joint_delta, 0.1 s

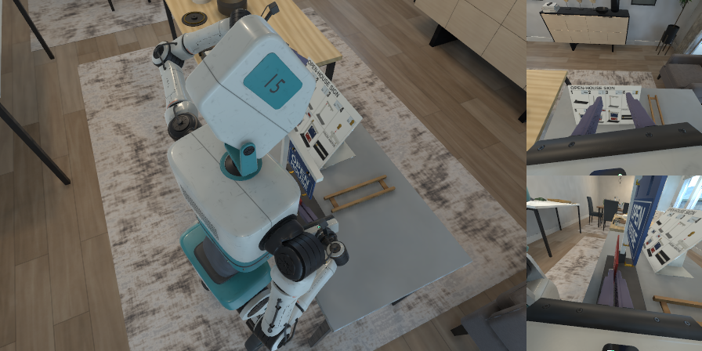R joints -26 9 -3 124 -107 71 -74, 297 -22 110, 25 90 -35, 96 -27 0, 4. L joints 105 71 -67 119 -94 78 -135, 512 272 492, 73 -22 -65, -16 -98 14, 56. Torso joints 384. Base. Camera -178 -394 1190, 35 43 -83, 78 -63 0

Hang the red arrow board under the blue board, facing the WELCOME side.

R521506502488507506503496 B500500500
